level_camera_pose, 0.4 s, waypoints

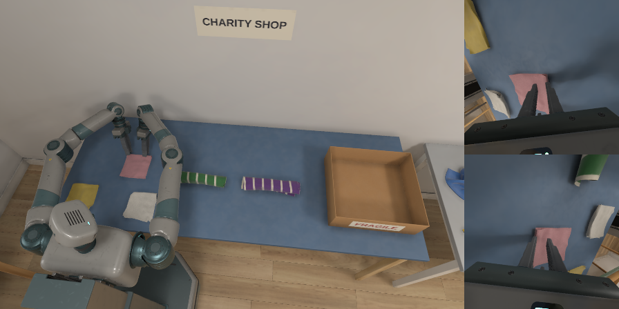R -517 1378 878, -17 89 -42, -9 -44 -89, 26. L -617 1379 889, 7 89 -45, 9 44 89, 22. Base. Camera 2245, -1 85 53, 100 2 0
R371844470483589458491456411026 L346845472507589455509544589022 B500500500

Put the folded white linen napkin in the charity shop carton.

R371832467486597479490478403032 L346832470509597477510522597030
